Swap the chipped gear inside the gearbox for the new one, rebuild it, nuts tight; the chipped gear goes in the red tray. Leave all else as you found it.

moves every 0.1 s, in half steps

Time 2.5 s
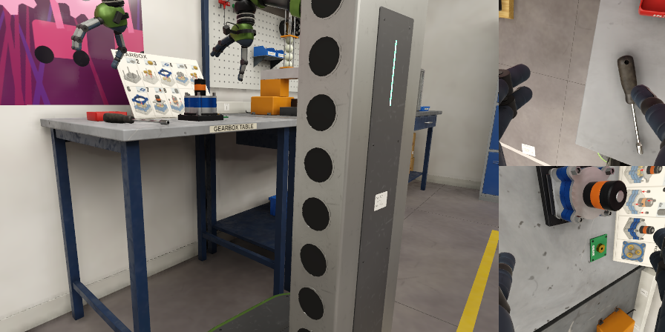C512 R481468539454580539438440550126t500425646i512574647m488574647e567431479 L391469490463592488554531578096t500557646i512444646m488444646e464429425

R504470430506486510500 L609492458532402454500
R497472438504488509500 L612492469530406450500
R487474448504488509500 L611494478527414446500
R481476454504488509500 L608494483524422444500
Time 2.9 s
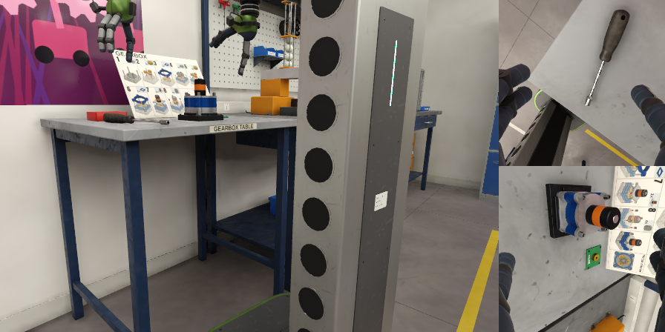C512 R481463528448576538438435544126t500425646i512574647m488574647e574430476 L409467484495600494510507599096t500557646i512444646m488444646e474431415

R476478462505490508500 L602496489521430445500
R476482467503492507500 L596496492517438447500
R476484474503492507500 L584498496514446453500
R478486478 L568498499510456460500
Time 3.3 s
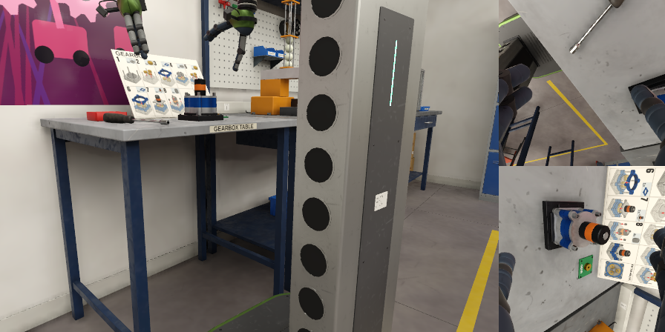C512 R477460522443573537438432539126t500425646i512574647m488574647e575430476 L426467483524597508474498597096t500557646i512444646m488444646e482431408

R484490484 L545498499507470472500
R492494490501498503500
R498496496
hold
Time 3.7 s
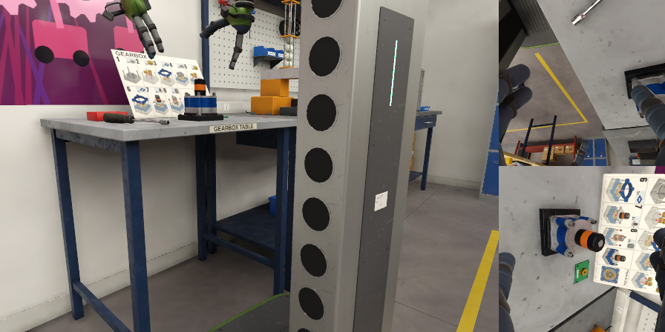C512 R475459521441572537439431538126t500425646i512574647m488574647e574430477 L431467484534593515461499592096t500557646i512444646m488444646e485430406

hold
hold
hold
hold
R504498498 L504498498
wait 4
Rt500495498i500505498m500505498
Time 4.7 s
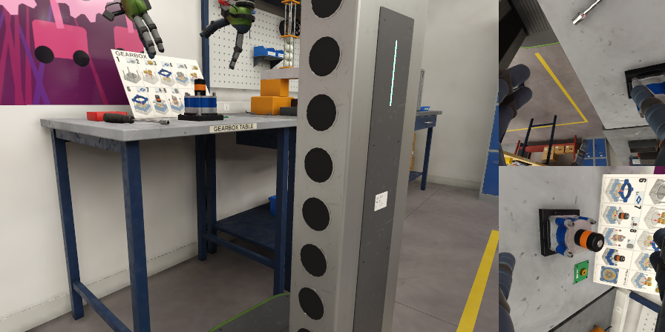C512 R475459521441572537439430538126t500425646i512574647m488574647e574430477 L431467483534593515461499592096t500557646i512444646m488444646e485430406

Rt500486492i500515492m500515492
Rt500478485i500523486m500523486
Rt500477484i500523484m500523484
Rt500484488i500516488m500516488
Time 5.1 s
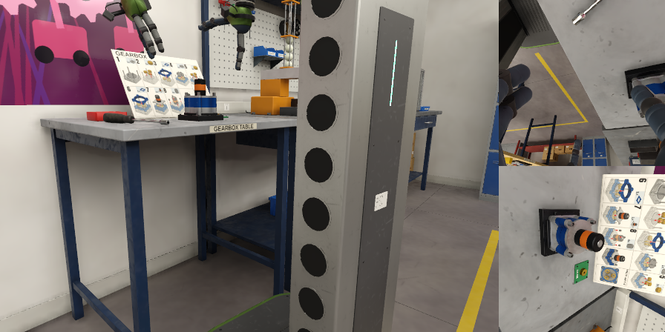C512 R475459521441572537439430538126t500401631i512597633m488597633e574430477 L431467483534593515461499592096t500557646i512444646m488444646e485430406

hold
hold
hold
B501500500
B507498504
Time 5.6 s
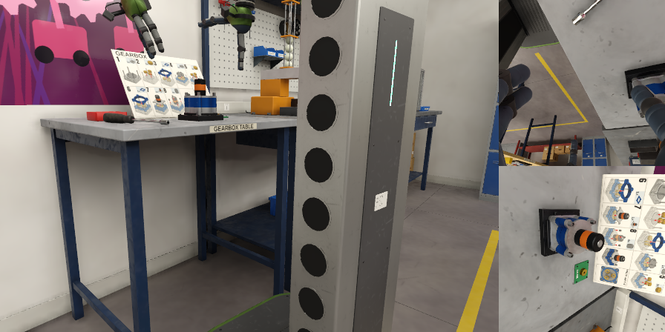C512 R475459521441572537439430537126t500397627i512601629m488601629e574430477 L431467483534593515461499592096t500557646i512444646m488444646e485430406

B519495510
B533491516
L498502508498500499500 B545488521
L494504513 B551486524
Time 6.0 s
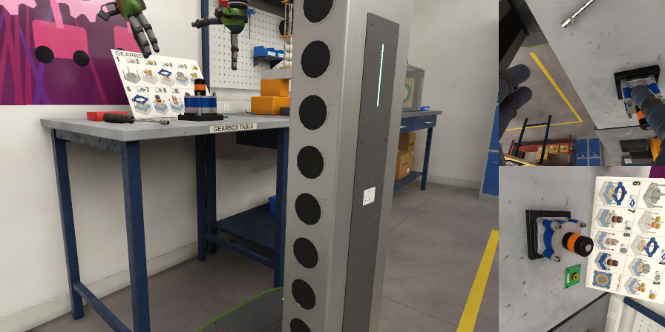C512 R467458528439571535438430535126t500397627i512601629m488601629e567430489 L425466489533593517458499591096t500557646i512444646m488444646e481430415

B553486525
B549487524
B542489520
B529492515
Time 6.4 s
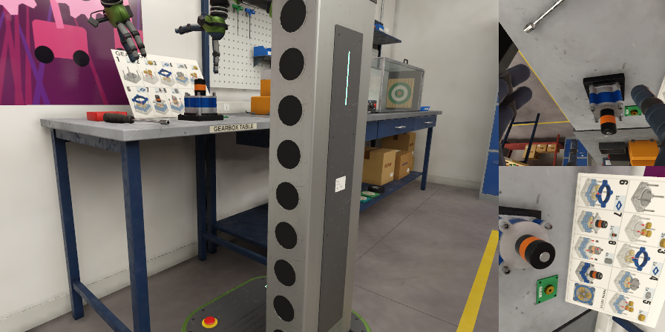C512 R451459545437572530435431531126t500397627i512601629m488601629e555430510 L412467503533593518452500588096t500557646i512444646m488444646e474430430

B515496508
hold
hold
hold
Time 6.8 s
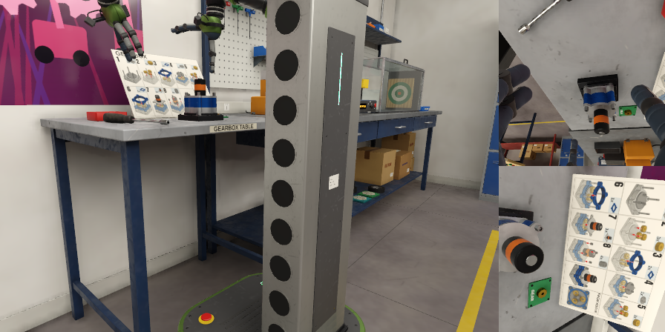C512 R449459545437572529435430530126t500397627i512601629m488601629e553430514 L410466503532593519451500587096t500557646i512444646m488444646e473430433

hold
hold
hold
hold
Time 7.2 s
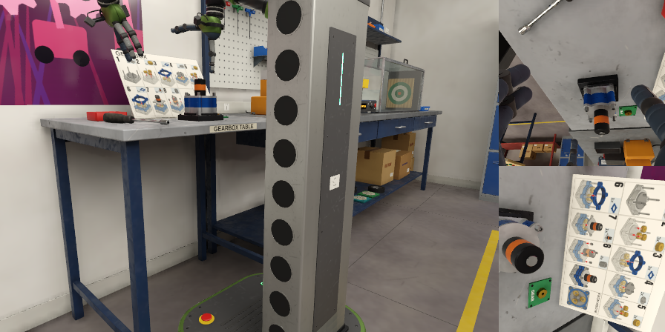C512 R448459546437572529435430530126t500397627i512601629m488601629e552430514 L410467504532593518451500587096t500557646i512444646m488444646e472430433

hold
hold
hold
hold
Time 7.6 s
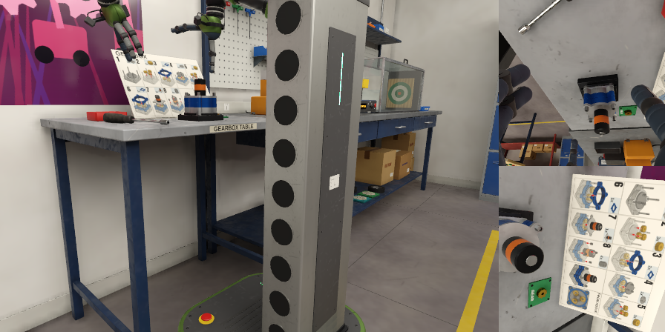C512 R448459546437572529435430530126t500397627i512601629m488601629e552430514 L410466504532593519451500587096t500557646i512444646m488444646e473430433

hold
R512502530497540500500 L501504498
R526504561494580501500 L505506496
R538508588493616502500 L506510495
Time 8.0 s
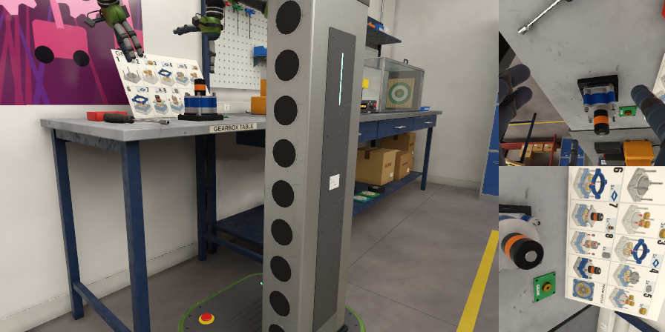C512 R450459550442572538441431541126t500397627i512601629m488601629e552430514 L410467504532593519451500587096t500557646i512444646m488444646e473430433

R546510601492630501500 L508512493
R550514602493638499500 L508514493
R554514600492642497500 L508518493500498500500
R559512587492642497500 L508520493
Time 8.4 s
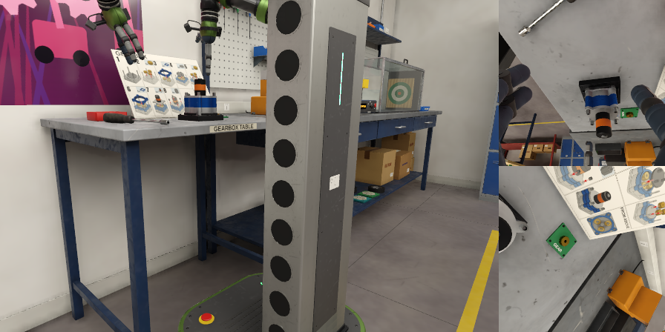C512 R458461567482575564486433573126t500397627i512601629m488601629e543431516 L411469503532593519450500587096t500557646i512444646m488444646e474430432

R565508573492642497500 L509520492
R565506550495642496500 L509520492
R562504528497640498500 L509520492
R557512499497636498500 L509520492
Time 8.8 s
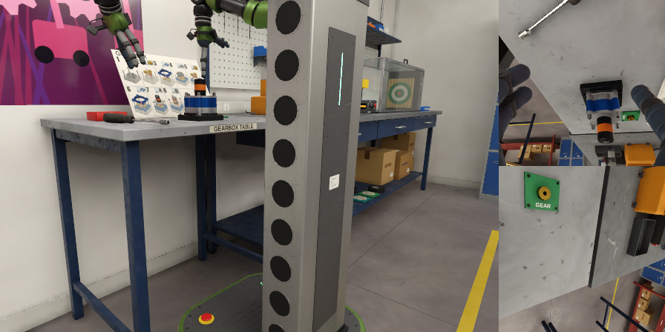C512 R469463577534577554542436564126t500397627i512601629m488601629e533430521 L412473502532593519450500587096t500557646i512444646m488444646e476430431

R550524471498632499500 L509520492500498500500
R540536445498628499500 L508518493
R531544428498624499500 L508516493
R517548417500622500500 L506512495
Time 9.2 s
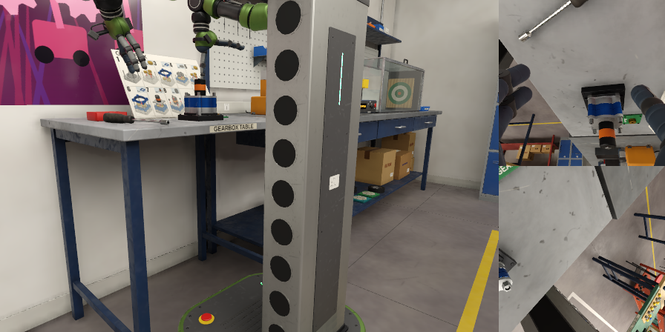C512 R477468570562577517574436520126t500397627i512601629m488601629e530430523 L413476501532593519449500586096t500557646i512444646m488444646e478430430

R504548417500616500500 L505510494
R498534438500584500500 L504506495
R497518465500548500500 L502504497
hold
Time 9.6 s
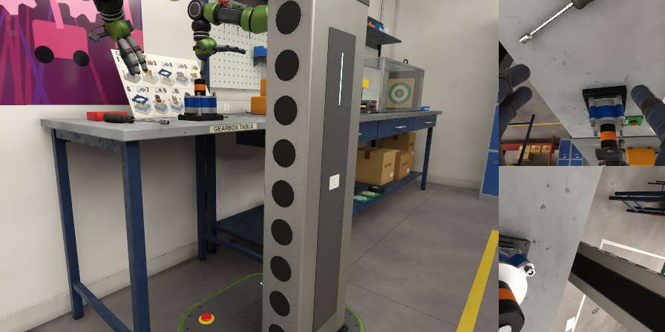C512 R477474558562576484574435481126t500397627i512601629m488601629e531430523 L413478500532593519449500586096t500557646i512444646m488444646e478430430

hold
hold
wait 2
R501502498
R502508497
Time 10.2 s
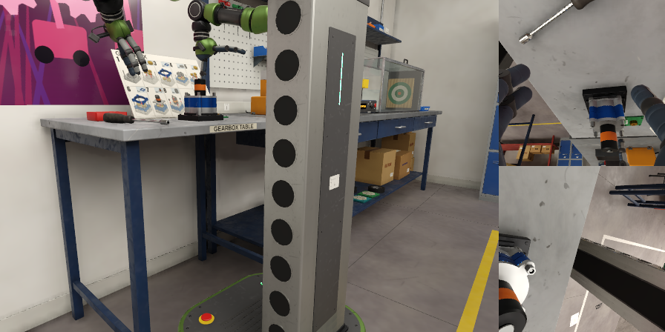C512 R477474558562576482574436479126t500397627i512601629m488601629e531430523 L413478500532593519449500586096t500557646i512444646m488444646e478430430

R502520497
R504530505499490502500
R507526536499450502500
R506516571500402500500
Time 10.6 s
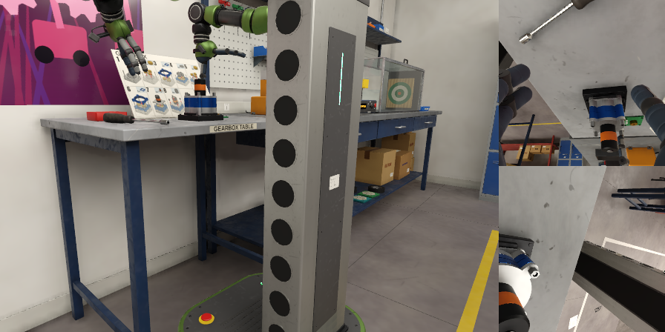C512 R477477559561578487576437484126t500398628i512601629m488601629e531430523 L413478500532593519449500586096t500557646i512444646m488444646e478429430

R495514598501364496500
R474512609502346494500t500498498
R446510605502338491500
R426512592503338492500t500498497
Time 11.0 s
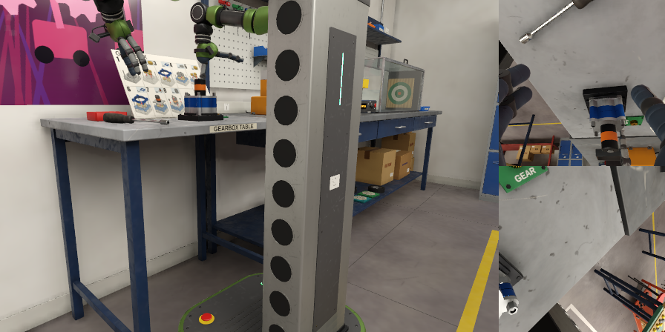C512 R474477577551579534567439542126t500398628i512601629m488601629e532430523 L413478500532593519449500586096t500557646i512444646m488444646e478430430

R408510570506338492500
R398510547508340493500
R390510524509340495500t500496496
R386512497509338495500
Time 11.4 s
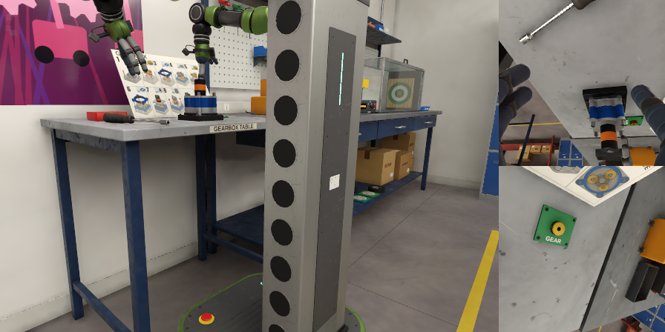C512 R456477587504579561509439578126t500400629i512601629m488601629e530430524 L413478500532593519449500586096t500557646i512444646m488444646e478430430

R390512473510338497500t500494495
R399510447510338500500t500494494
R415512424509338502500
R435512404509338502500t500495495
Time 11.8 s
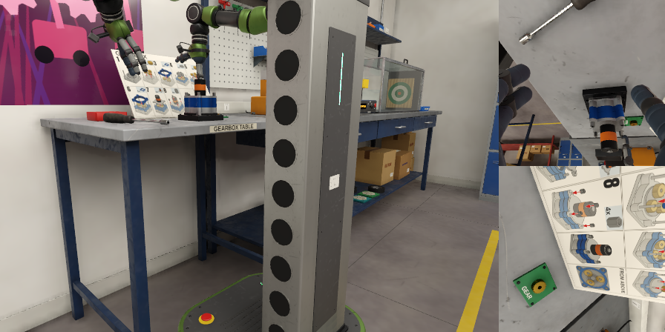C512 R437477580454579542445438556126t500399628i512601629m488601629e528430524 L413478500532593519449500586096t500557646i512444646m488444646e478430430

R458512391509338505500
R483510385507338508500t500493494
R510512383504336508500
R537512387502336507500t500494494
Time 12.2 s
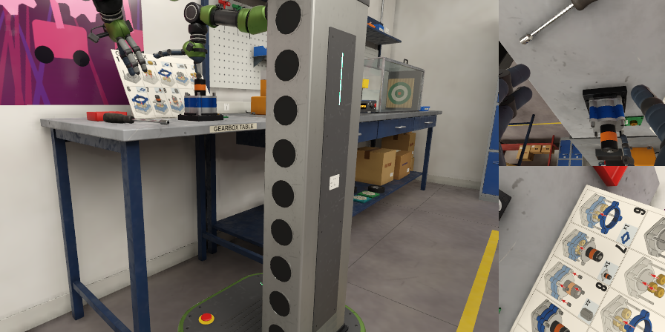C512 R431477561438578491422437492126t500397627i512601629m488601629e528430524 L413478500532593519449500586096t500557646i512444646m488444646e478430430

R563514397502336507500
R585512414499336507500
R601512434497336508500
R614512457495336506500
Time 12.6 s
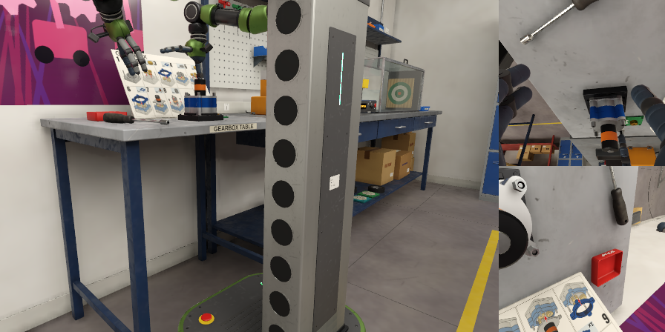C512 R442477543468578447458438434126t500398627i512601629m488601629e529430523 L413478499532593519449500586096t500557646i512444646m488444646e478430430

R622512483494336505500
R622514509494336505500
R620514535493336502500
R604510555493344499500t500493493
